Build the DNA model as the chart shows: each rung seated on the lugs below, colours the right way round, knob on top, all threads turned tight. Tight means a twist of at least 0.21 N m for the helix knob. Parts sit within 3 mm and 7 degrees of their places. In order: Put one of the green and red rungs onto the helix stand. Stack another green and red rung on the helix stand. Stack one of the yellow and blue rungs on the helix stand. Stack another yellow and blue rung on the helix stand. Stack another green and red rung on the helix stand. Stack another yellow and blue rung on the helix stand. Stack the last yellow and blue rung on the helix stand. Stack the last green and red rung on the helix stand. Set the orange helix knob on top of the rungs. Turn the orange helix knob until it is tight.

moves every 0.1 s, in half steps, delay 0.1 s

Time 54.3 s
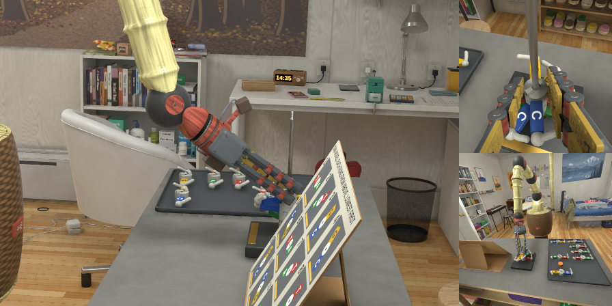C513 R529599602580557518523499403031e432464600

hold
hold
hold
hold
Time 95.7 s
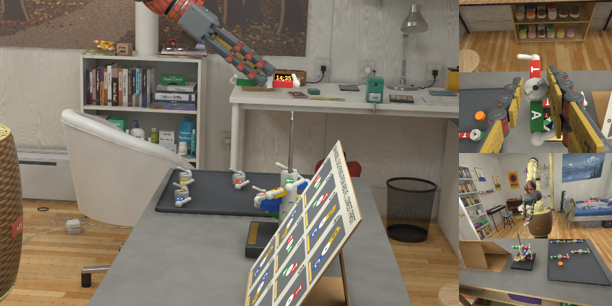C513 R517544614581558488486500401030e369456620

R521474425498558500500
R522486437498560500500
R528502453496562498500
R531516469496562498500
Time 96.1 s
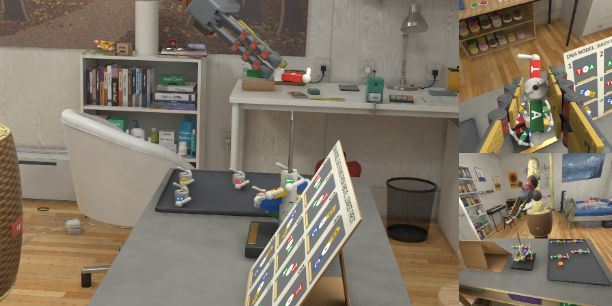C513 R521540599568559456446500416030e381460623

R531524485498556500500
R526528495498548500500
R516528503498534498500
R508522508498520498500
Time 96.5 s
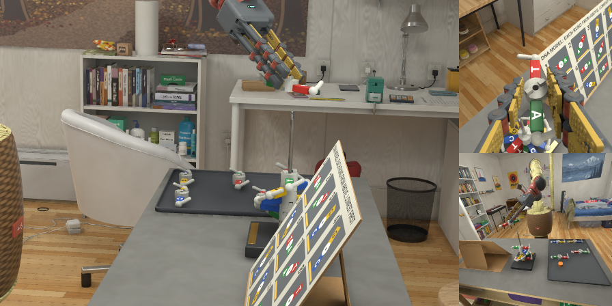C513 R528546596546558433418499443030e401468628

R500508506500508498500
Re514520504
hold
hold
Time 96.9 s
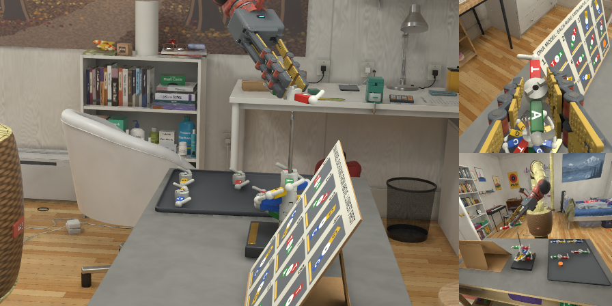C513 R529548597542558430415499448030e403470629

hold
hold
R500498498
R498498498
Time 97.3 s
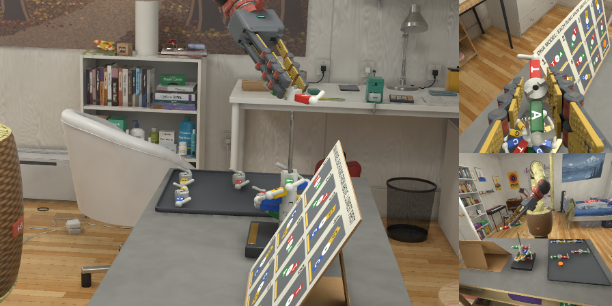C513 R529548597542558430415499448030e403470629

R498498498
hold
hold
R500500510
R501504524
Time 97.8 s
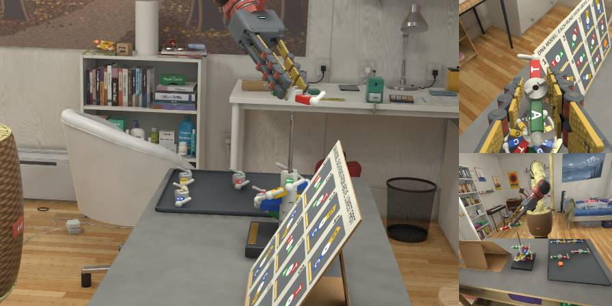C513 R529549597542558430415499448030e403470629

R501508530
R501510526
R499514516
R500518506
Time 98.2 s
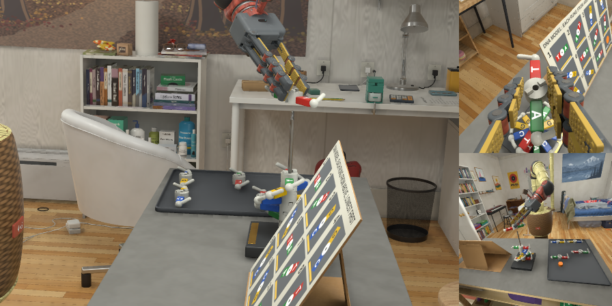C513 R530551604542558430415499448030e406472632

R498516500
R498512498
R496510498
R496510498
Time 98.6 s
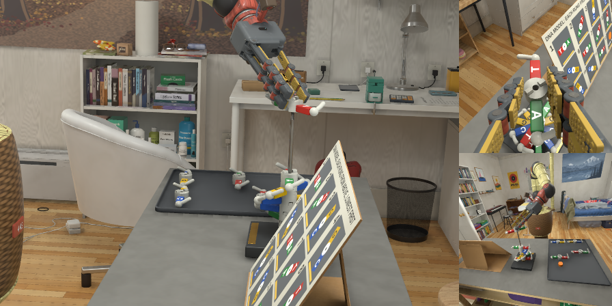C513 R530555604542558430415499448030e406473632

R496510498
R498510498
R498506498
R496500498
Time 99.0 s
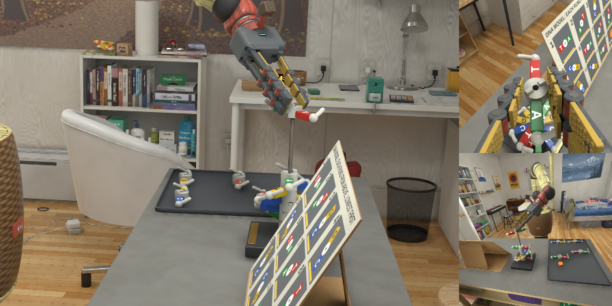C513 R530558604542558430415499448030e407474632

hold
hold
Re508516502
hold
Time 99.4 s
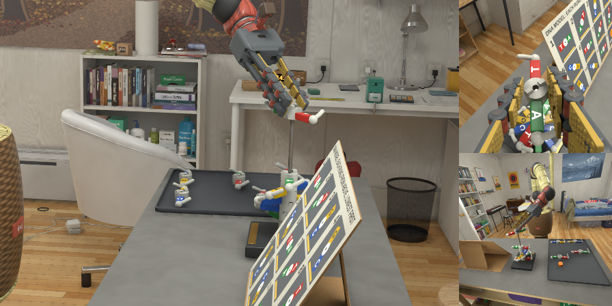C513 R530558604542558430415499448030e407475632

R498498498
hold
R496504498
R496508498
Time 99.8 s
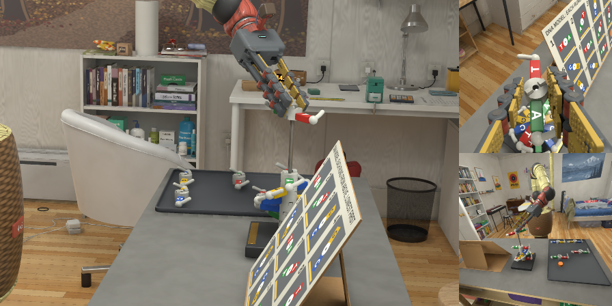C513 R530558604542558430415499448030e407475632

R496518498
R498522496
R498534498
R498550498
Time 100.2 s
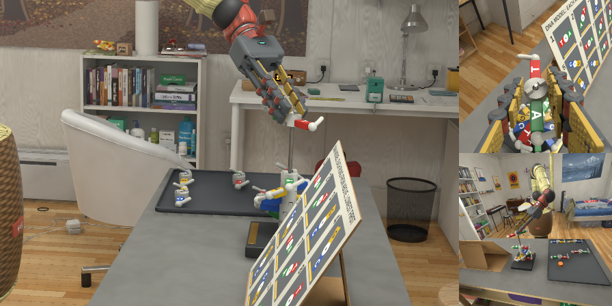C513 R530563604542558430415499448030e409477632

R498566498
R498570498
R498562498
R498548498
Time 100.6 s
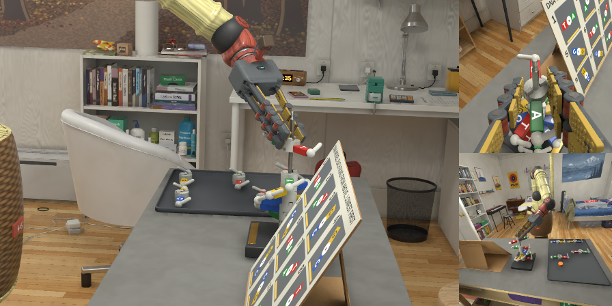C513 R530577604542558430415499448030e413484633

R498534498
R498522498
R498510498500500500514
R498502498
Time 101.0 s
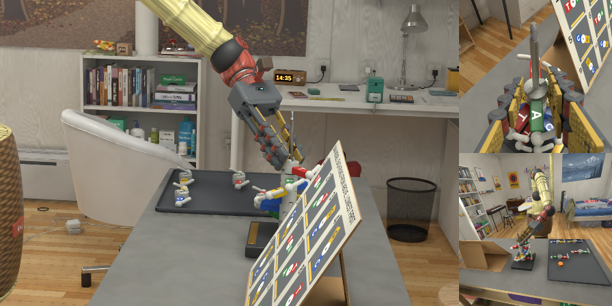C513 R530584604542558430415499448030e415487634

Re500514500
hold
hold
hold
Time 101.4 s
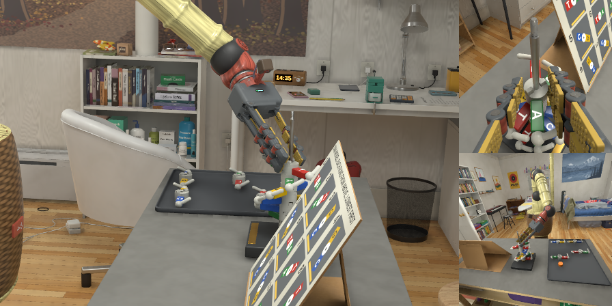C513 R531585604542558430415499448039e415488634

hold
hold
hold
hold
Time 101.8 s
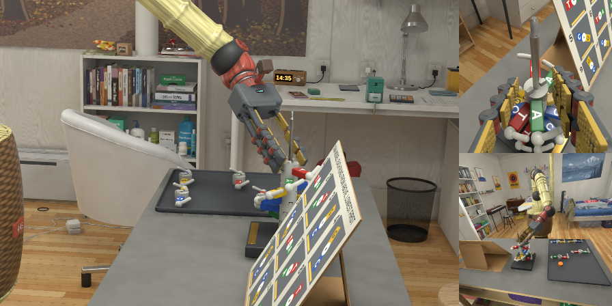C513 R530585604542558430415499448045e415488634

hold
hold
R496496498
hold
R496496498
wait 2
R490480510
R479462525
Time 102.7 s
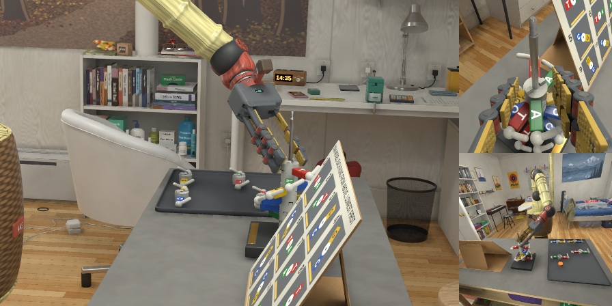C513 R530584605542558430415499448045e414487634

R468442545502496500500
R462436557502492500500e460466511
R464446565502476500500e442464506
R468468567502458502500
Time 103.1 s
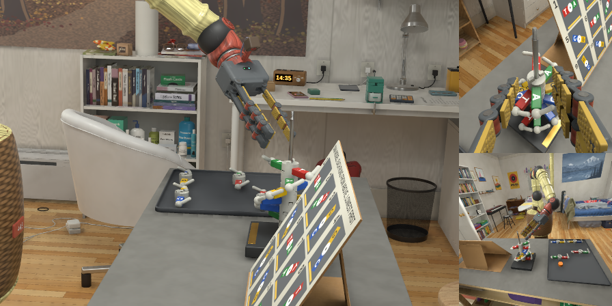C513 R523573617548558435420500440045e403479635

R470486565504444504500
R472500563506438506500
R476510557506432510500
R482520553506430512500
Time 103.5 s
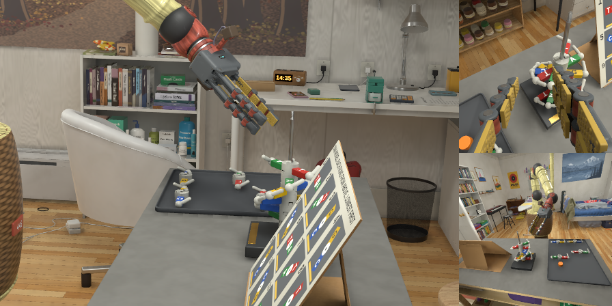C513 R517572631569562462453499412045e386472630

R490528550506428512500
R496534548506428514500
R502536546504428510500
R505538544502428506500
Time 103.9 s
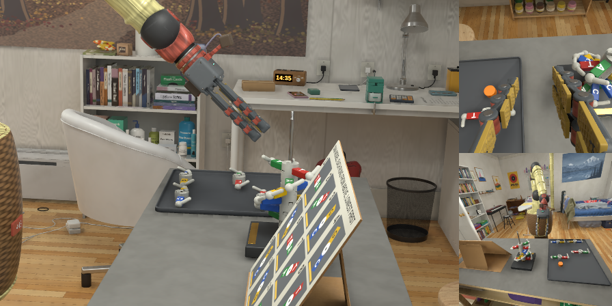C513 R517579642573568501503499400045e384469626

R505542542502428500500
R507540540506428494500e543548477
R505540538508430490500e567544476
R509536536510432488500e583544475
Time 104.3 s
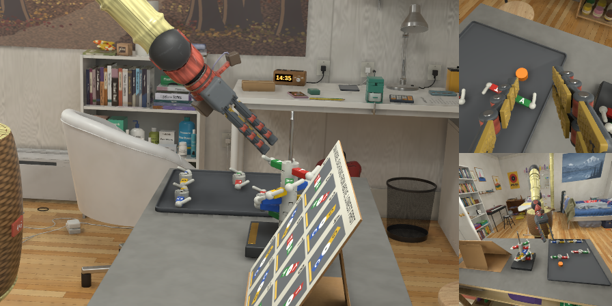C513 R518588651564566538551500414045e393476621

R511536536510434488500
R509540534510436490500
R507538532510440494500
R503542528508446496500
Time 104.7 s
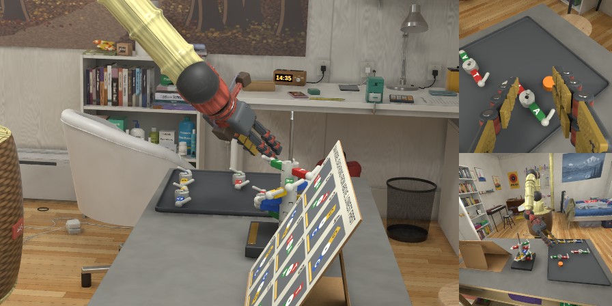C513 R521597659543560568584500446045e411488617

R503546524504452498500
R501546520502456498500
R500540514502468498500
R498534506502482500500
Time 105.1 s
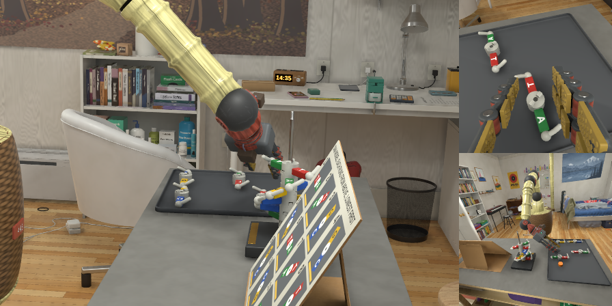C513 R522607664521558579597500475045e426500615

R498518502
hold
hold
hold
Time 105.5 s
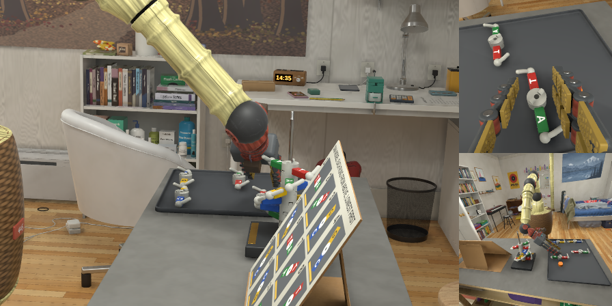C513 R522610664518558580597500478045e429503615

R500512502
R500528504
R500538506
R500536506500502498500
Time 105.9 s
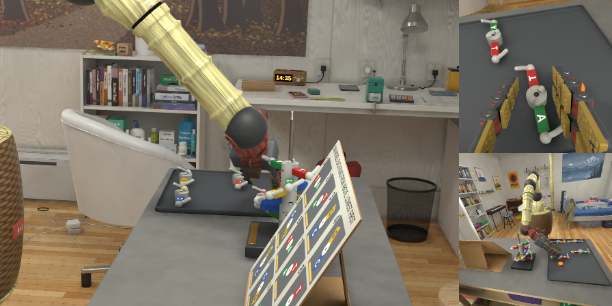C513 R523615665518558580597500478045e431506615

R498530506
R496520504
hold
hold
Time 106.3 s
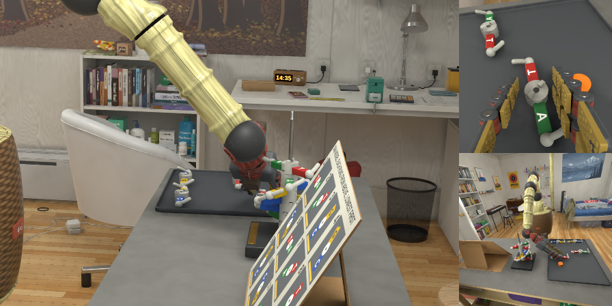C513 R522620666519558580597500477045e432510616

R500498496
R498496496500500500460
R498496498500500500460
R498496498500500500460
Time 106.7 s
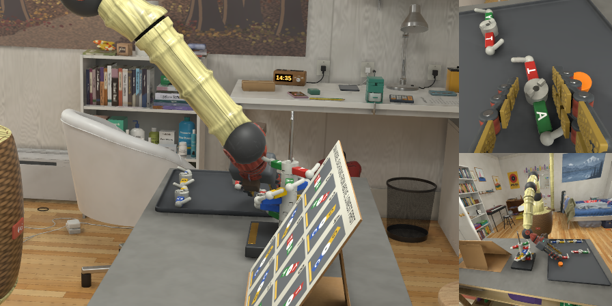C513 R523621666519558580597500477045e432510616

hold
R498496496500500500460
R498496496500500500465
hold
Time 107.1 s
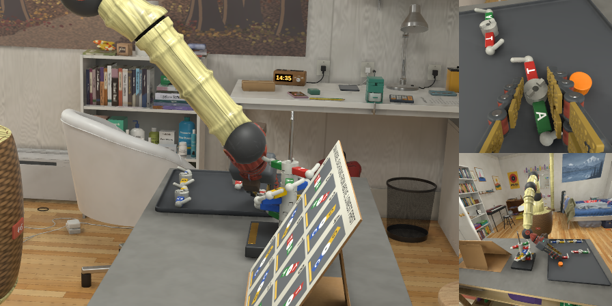C513 R523621666519558579597500477031e432510616

hold
hold
hold
hold
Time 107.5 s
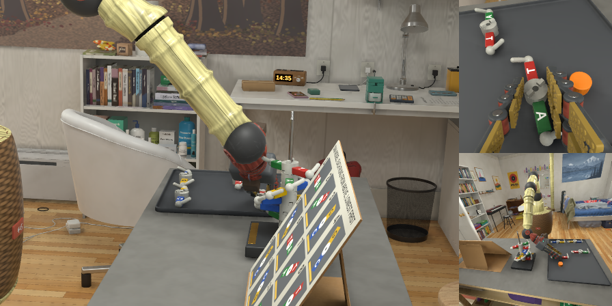C513 R523621666519558580597500477030e432510616

hold
R500474498
R500448496500502500500
R502416490500506500500
R503398482500510500500
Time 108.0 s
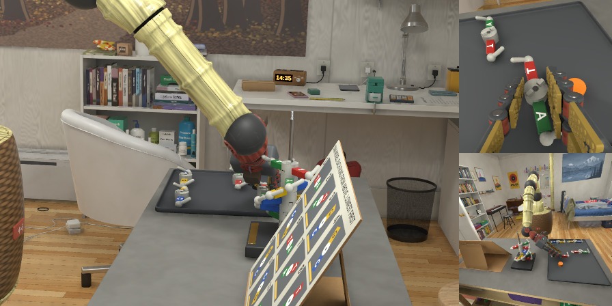C513 R523612665521558579597500474030e429503616

R507386470500518500500
R509382458502526500500
R512386448502532500500e442434492
R512392442500534500500
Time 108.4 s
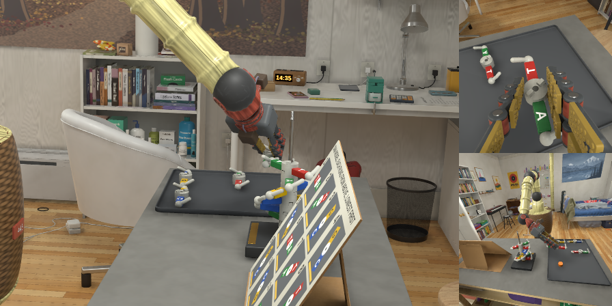C513 R525588657535557574590500457030e417486614

R510398436500538500500
R508402432502540500500
R506410426502542500500
R505412424500542500500
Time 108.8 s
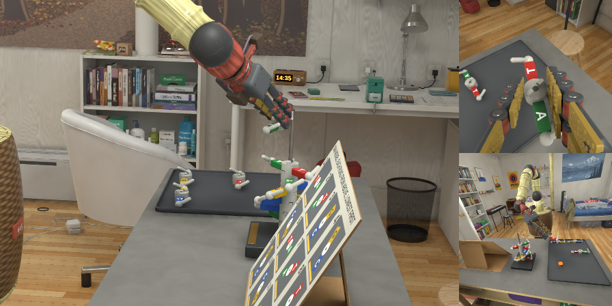C513 R527568643555556561574500433030e401473613

R505414422500544498500
R505416420500546498500
R503422420500548498500e442466508
R503424420500548498500e446472510
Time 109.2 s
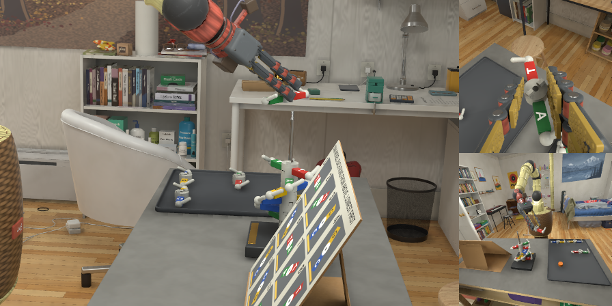C513 R528551627573555540548500412030e387463614

R503432420500552498500
R505440420500558496500
R502458426498562498500
R502472432498564500500
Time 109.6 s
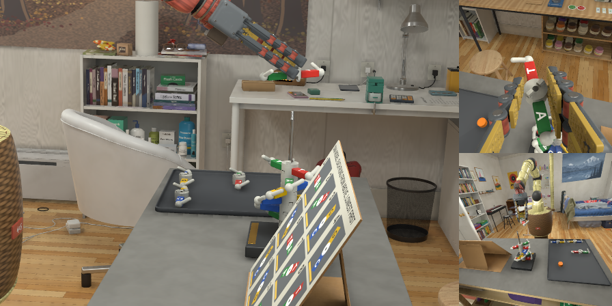C513 R529540612583553513515500401030e379458616

R502496442500568504500
R502520452500568508500
R501534464500562508500
R499536476500552506500
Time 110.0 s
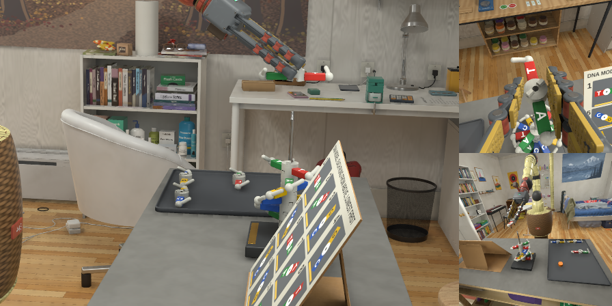C513 R530542600577557470464500407030e386450620

R496534490498538502500
R494526500498522500500
R496514500500510500500
hold
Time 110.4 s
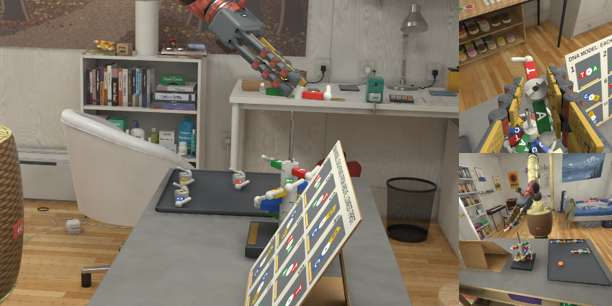C513 R529548599569558456446499416030e392453623

hold
hold
R498504512
R497512524
